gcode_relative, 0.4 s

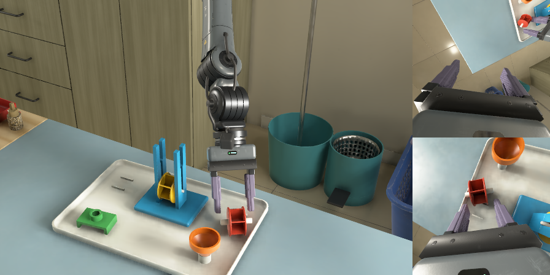R 370 -180 40, 46 32 -83, 57 -82 -1, 56. L 372 175 280, 5 -26 -96, -56 -80 18, 94. Camera 1169 204 786, -73 -41 -55, -49 87 0

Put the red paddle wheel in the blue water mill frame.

T1 G91 G1 X0.9 Y0.0 Z-2.5 A-0.4 B-0.3 C0.0 S16.1
T2 G91 G1 X0.0 Y-0.1 Z0.0
